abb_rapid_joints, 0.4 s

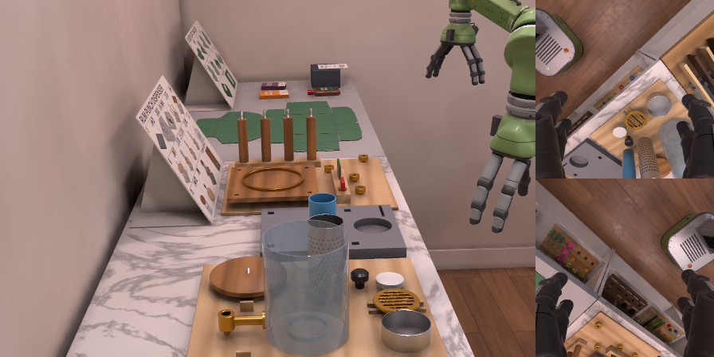R joints 46 1 86 26 67 -150 -122, 413 -514 212, 5 6 -100, -77 63 0, 126, tips 18 -74 147, 18 74 147, -18 74 147, -18 -74 147. L joints 40 13 80 21 66 -150 -106, 471 507 242, 6 -4 -100, 64 77 0, 126, tips 18 74 147, 18 -74 147, -18 -74 147, -18 74 147. Torso joints 829. Base. Camera 730 1600 697, 10 -93 -35, -100 -9 -4
T_ROB_R: MoveAbsJ [45.6,0.9,85.6,26.5,66.9,-150.5,-122.1], vmax, fine, tool0;
T_ROB_R: g_MoveTo 126.1;
T_ROB_R: Set_thumb [18.4,-73.8,146.7];
T_ROB_R: Set_index [18.4,73.7,146.7];
T_ROB_R: Set_middle [-18.4,73.7,146.7];
T_ROB_R: Set_ring [-18.4,-73.6,146.7];
T_ROB_L: MoveAbsJ [39.7,13.0,80.5,21.0,66.0,-149.9,-105.8], vmax, fine, tool0;
T_ROB_L: g_MoveTo 126.1;
T_ROB_L: Set_thumb [18.4,74.0,146.6];
T_ROB_L: Set_index [18.4,-74.1,146.5];
T_ROB_L: Set_middle [-18.4,-74.1,146.5];
T_ROB_L: Set_ring [-18.4,74.1,146.5];
Set_torso [829.5];
Set_base [0.0,0.0,0.0];

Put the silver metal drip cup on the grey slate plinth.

T_ROB_R: MoveAbsJ [45.6,0.4,85.9,26.8,66.9,-150.4,-122.1], vmax, fine, tool0;
T_ROB_L: MoveAbsJ [39.8,13.1,80.4,21.0,66.0,-149.9,-105.9], vmax, fine, tool0;
Set_base [79.7,-28.7,5.4];
